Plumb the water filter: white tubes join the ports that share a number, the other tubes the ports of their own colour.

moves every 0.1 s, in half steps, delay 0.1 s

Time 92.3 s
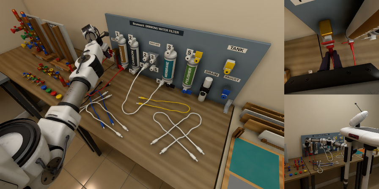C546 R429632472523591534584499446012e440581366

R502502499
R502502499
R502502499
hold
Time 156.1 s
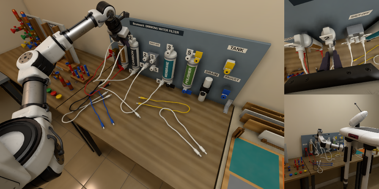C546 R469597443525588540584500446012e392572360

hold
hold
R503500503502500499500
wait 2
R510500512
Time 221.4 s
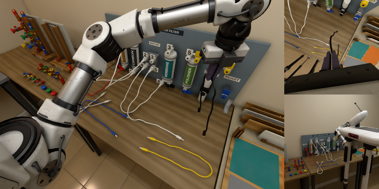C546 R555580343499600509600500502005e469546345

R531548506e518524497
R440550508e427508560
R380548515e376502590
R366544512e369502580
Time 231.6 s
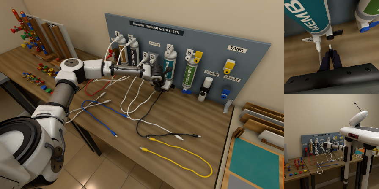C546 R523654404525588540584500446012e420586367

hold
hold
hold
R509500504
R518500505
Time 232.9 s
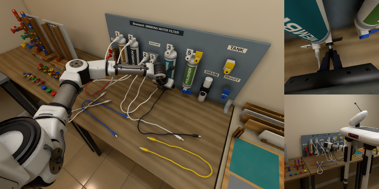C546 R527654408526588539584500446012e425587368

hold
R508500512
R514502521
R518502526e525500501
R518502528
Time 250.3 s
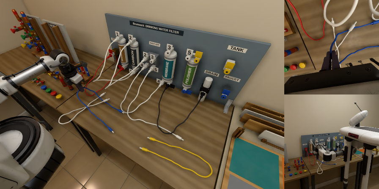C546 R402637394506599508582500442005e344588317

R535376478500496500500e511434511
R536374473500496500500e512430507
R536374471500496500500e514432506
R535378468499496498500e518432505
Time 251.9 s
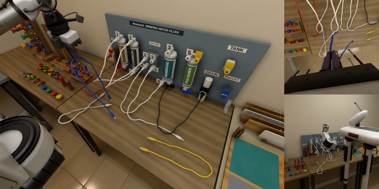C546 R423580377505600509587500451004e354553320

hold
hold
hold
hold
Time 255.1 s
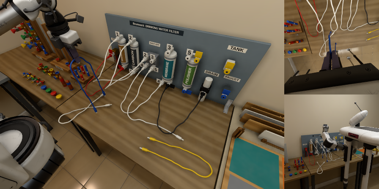C546 R423580377505600509587500451004e354553320

hold
hold
hold
hold
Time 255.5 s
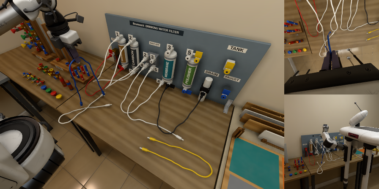C546 R423580377505600509587500451004e354553320

hold
hold
hold
hold
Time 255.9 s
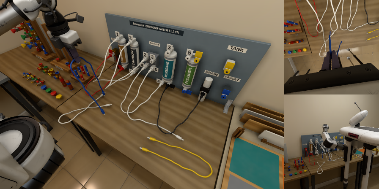C546 R423580377505600509587500451004e354553320

hold
hold
hold
hold
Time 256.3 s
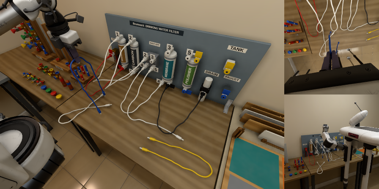C546 R423580377505600509587500451004e354553320

hold
hold
hold
hold
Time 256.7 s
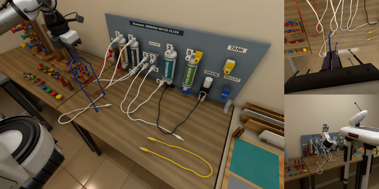C546 R423580377505600509587500451004e354553320

hold
hold
hold
hold
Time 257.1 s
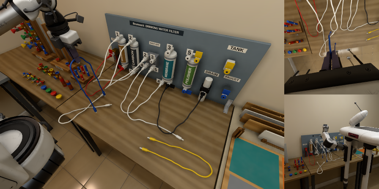C546 R423580377505600509587500451004e354553320

hold
hold
hold
hold
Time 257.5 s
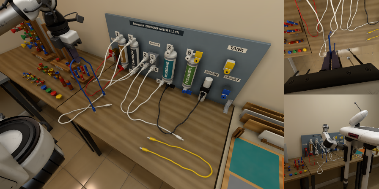C546 R423580377505600509587500451004e354553320

hold
hold
hold
hold
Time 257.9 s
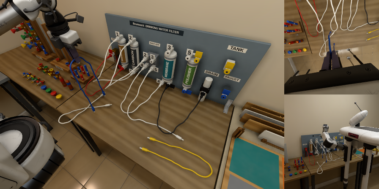C546 R423580377505600509587500451004e354553320

hold
hold
hold
hold
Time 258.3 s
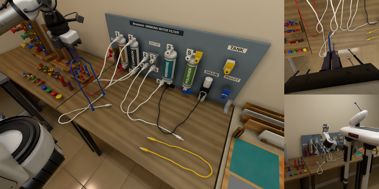C546 R423580377505600509587500451004e354553320

hold
hold
hold
hold
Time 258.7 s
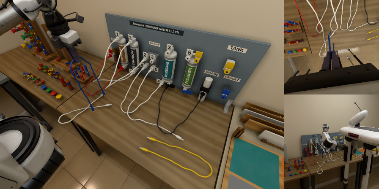C546 R423580377505600509587500451004e354553320

R504516468494500502500
R512534437491502505500
R540548420491502505500e496500495
R574552421493502504500e514488515
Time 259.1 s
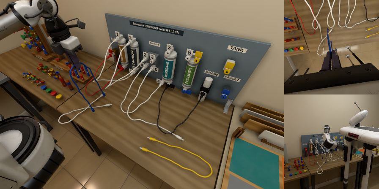C546 R425585370503600505587500450004e352554319

R598550425493502504500e533478537
R607546429e546474547
R607544431496502501500e555496572
R607546431e564506582
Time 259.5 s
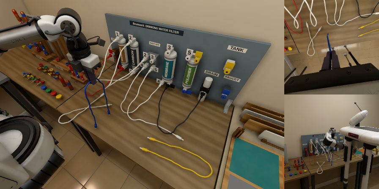C546 R444594355500600502586501449004e358550324

R605554436498502499500e574526594
R601564439498502501500e585522591
R596574440e592528586
R590580444500504500500e600536582
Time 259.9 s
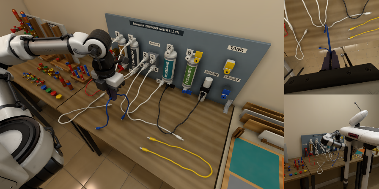C546 R464606342499600500585501448004e372553342

R585588447e603538573
R582596450499502498500e602530561
R573604455e600524547
R565610459499502498500e599534541
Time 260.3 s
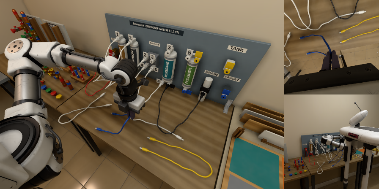C546 R481624331499600500585501447004e393559357

R559614465e595544536
R554618471e590554531
R544622478e577560524
R532618481e565562517
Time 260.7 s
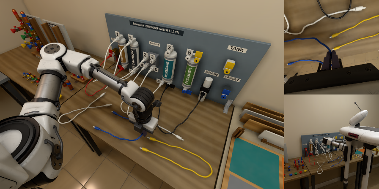C546 R493648324500600500584500446004e413568365

R520596488e542554511
R509568495e524540506
R502536499
hold
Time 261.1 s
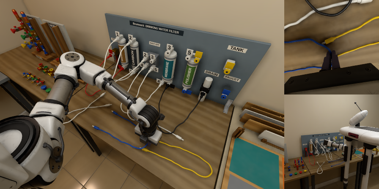C546 R496665322500600500584500446004e423579367

R501500502
hold
hold
R500500500
R500500500500500500540
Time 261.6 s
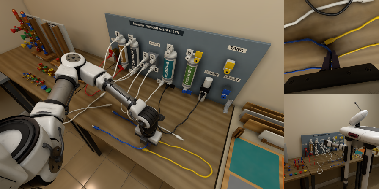C546 R496666322500600500584500446004e423580367

R500500500500500500540
R500500500500500500540
R500500500500500500540
R500500500500500500534
hold
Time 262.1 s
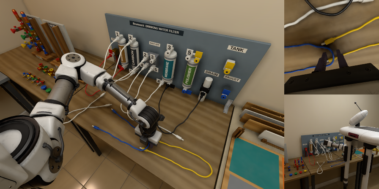C546 R496666322500600500584500446038e423580367

hold
hold
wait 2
R498500501
R490500507
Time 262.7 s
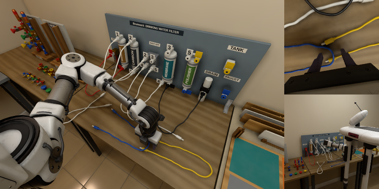C546 R496666322500600500584500446058e423580367

R482494511
R486460510
R493422506e475452492
R495394512504492499500e470436488
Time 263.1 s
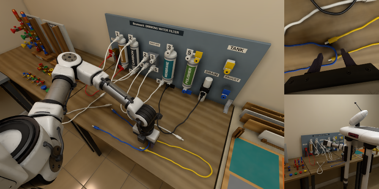C546 R494663324500600500584500446058e419578367

R489394526507482496500e455432481
R474426557513462494500e438444478
R460470582519444493500e427460477
R448500595523434494500e429472476
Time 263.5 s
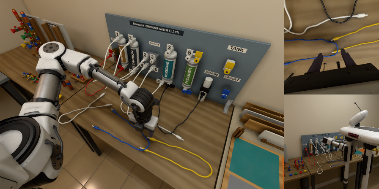C546 R492644329502600505590500457058e411565364

R441510593522432496500e438480478
R433512587520432499500e444484478
R425514583517432502500e446486478
R418512579518432503500e449494479
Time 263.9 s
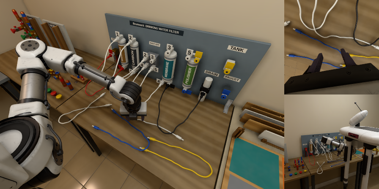C546 R480645348500598520600500502058e397561359

R413510576516432506500e444524484
R408510573517432508500e448528485
R407514569517434510500e463514485
R414518565518436514500e488500493
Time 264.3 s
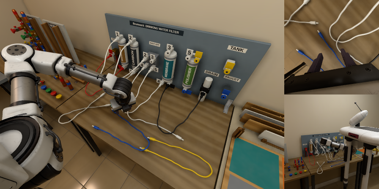C546 R463647363485595527588500548058e386564355

R424522554517440516500e502502501
R448526535512450513500
R472526518507464509500
R491518505503480503500
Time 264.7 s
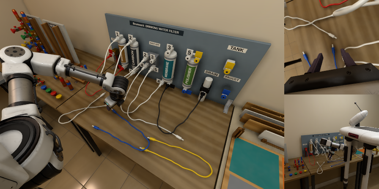C546 R447652374465589527561500579058e385565355

hold
R500500500
hold
R500500500
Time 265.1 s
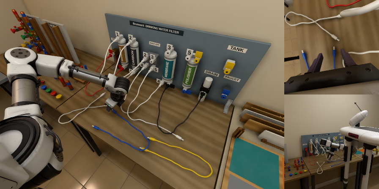C546 R446654374461589525554500584058e386567356

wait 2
R502516501500516500467
R505532505500528500500
R505552505501530502500
R505560505501522502500e510526512
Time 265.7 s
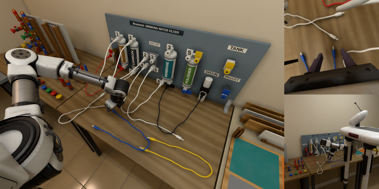C546 R446657375463589529562500579058e386568356

R504558501500512500500e511528511
R502544501e508524508
R502526499
R500510500
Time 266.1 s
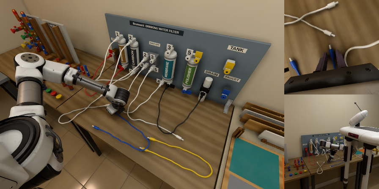C546 R447668375466588532569500572025e388573358

hold
hold
hold
R500502500500500500475
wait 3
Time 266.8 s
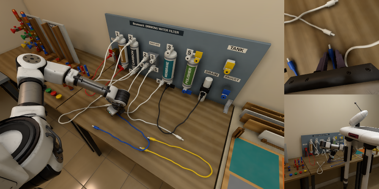C546 R447669375466588533569500572018e388574358

hold
hold
R500486500500502500500
R500456500500504500500
R516426498499516498500e489448484
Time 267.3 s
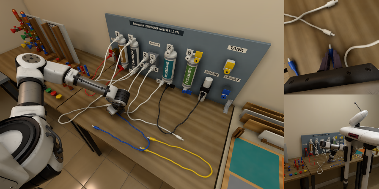C546 R447667375466588533570500571012e388574358

R546408494498532499500e505438488
R575406492497546497500e521440492
R593412491495552497500e525468501
R599420491495554497500e521496509
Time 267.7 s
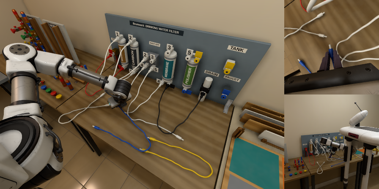C546 R457649374476589538585500553012e388563356

R600422495495554497500
R599422499497554497500
R601422503498556499500
R603424505498554499500
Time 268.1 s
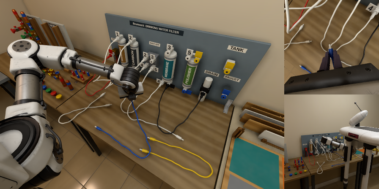C546 R478633373493591542598500518012e394560357

R604424507498552501500e547512520
R609430505498544501500
R616442501498536501500
R625462493500526500500
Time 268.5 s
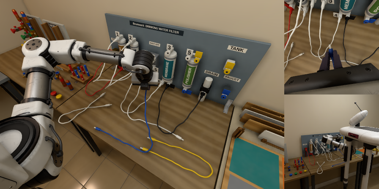C546 R499619375506591540599500485012e404561361

R628488483499518498500e615500512
R629512479499512498500e620506506
R628528475499512498500e623518501
R627538473500514500500e619528496
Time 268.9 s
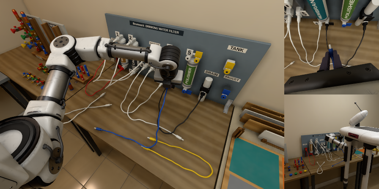C546 R525617372511592538596500473012e426561364

R625542474502516499500e615532489
R626544475501518498500e611532482
R626544475499518498500e607534475
R625544474499518498500e605534467
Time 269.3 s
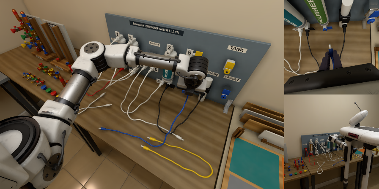C546 R550625367515592537592500461012e450567362

R625544472499518498500
R623544472501518498500
R618544476502516499500
R600536487502514499500e585534445
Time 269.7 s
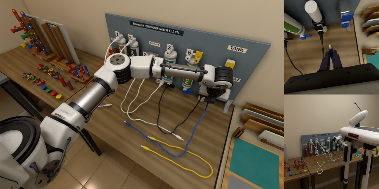C546 R575634361520592535587500450012e472574354

R574524504e562520454
R543512513499504498500
R518504512
hold
